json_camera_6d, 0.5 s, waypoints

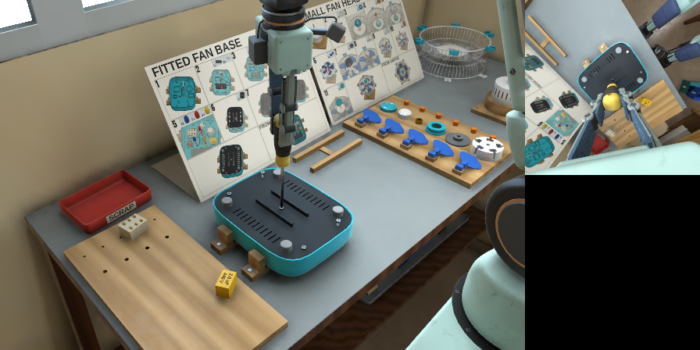R 33 -80 864, 1 80 60, 32 56 -76, 31. Base. Camera 1469, -1 -81 -59
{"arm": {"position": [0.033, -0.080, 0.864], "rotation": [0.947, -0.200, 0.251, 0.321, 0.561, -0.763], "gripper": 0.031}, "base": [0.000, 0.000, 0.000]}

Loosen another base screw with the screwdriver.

{"arm": {"position": [0.038, -0.086, 0.861], "rotation": [0.947, -0.200, 0.253, 0.322, 0.561, -0.763], "gripper": 0.022}, "base": [0.000, 0.000, 0.000]}
